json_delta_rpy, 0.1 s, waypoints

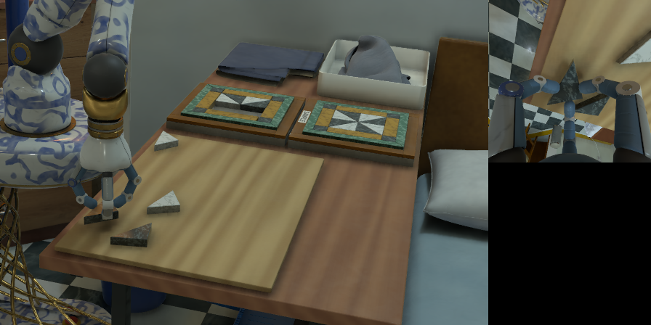R 338 -297 45, 0 1 -100, 100 -7 0, 32, tips 0 -25 133, 21 12 133, -20 11 133. Base. Camera 831 -1498 723, -19 90 -40, 97 24 7

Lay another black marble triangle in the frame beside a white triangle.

{"arm": {"position": {"x": 22.2, "y": 50.3, "z": 23.5}, "rotation": {"roll": -0.1, "pitch": 0.0, "yaw": 11.0}, "grip": 0.12, "thumb": {"thumb_x": 0.0, "thumb_y": 4.9, "thumb_z": -2.3}, "index": {"index_x": -7.5, "index_y": -4.1, "index_z": -4.2}, "middle": {"middle_x": 7.0, "middle_y": -3.8, "middle_z": -4.0}}, "base": {"forward": 0.0, "left": -0.2, "turn_left": 0.0}}
